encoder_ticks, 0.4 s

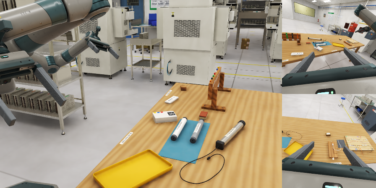R joints 121 36 64 140 116 97 -118, 101 -737 332, 30 -72 -62, -91 -41 3, 128. L joints 53 25 -32 93 -72 72 -23, 639 -1 281, -5 -97 -25, -93 -4 37, 128. Torso joints 672. Camera 5 -1340 569, 51 79 -34, 84 -55 -2
3422,2456,2780,3645,3372,3156,709,128,2653,2332,1684,3101,1232,2866,1784,128,672

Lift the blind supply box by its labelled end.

3417,2428,2805,3641,3371,3125,788,128,2659,2328,1677,3102,1219,2862,1783,128,672
